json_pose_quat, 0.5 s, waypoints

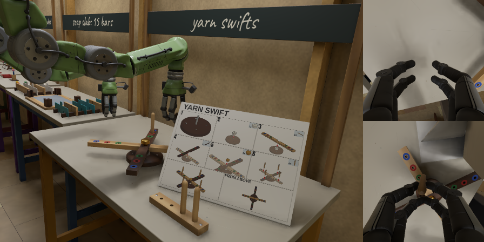R 580 -127 186, -1 -1 -100, -89 -45 2, 9, tips 18 -14 145, 18 11 146, -18 5 145, -18 -4 145. L 454 246 125, 0 0 -100, -14 -99 0, 34, tips 18 25 147, 18 -25 146, -18 -25 147, -18 25 146. Base. Camera 43 -1011 470, 53 81 -27, 85 -53 7
{"right": {"position": [0.580, -0.127, 0.186], "rotation": [0.007, 0.853, -0.522, -0.003], "gripper": 0.009, "thumb": [0.018, -0.014, 0.145], "index": [0.018, 0.011, 0.146], "middle": [-0.018, 0.005, 0.145], "ring": [-0.018, -0.004, 0.145]}, "left": {"position": [0.454, 0.246, 0.125], "rotation": [0.000, -0.997, 0.072, 0.002], "gripper": 0.034, "thumb": [0.018, 0.025, 0.147], "index": [0.018, -0.025, 0.146], "middle": [-0.018, -0.025, 0.147], "ring": [-0.018, 0.025, 0.146]}, "base": [0.000, 0.000, 0.000]}

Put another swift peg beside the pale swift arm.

{"right": {"position": [0.623, -0.128, 0.156], "rotation": [0.000, 0.853, -0.523, 0.002], "gripper": 0.000, "thumb": [0.018, 0.015, 0.129], "index": [0.018, -0.029, 0.119], "middle": [-0.018, -0.032, 0.117], "ring": [-0.018, 0.033, 0.116]}, "left": {"position": [0.453, 0.246, 0.125], "index": [0.018, -0.026, 0.146], "ring": [-0.018, 0.026, 0.146]}}
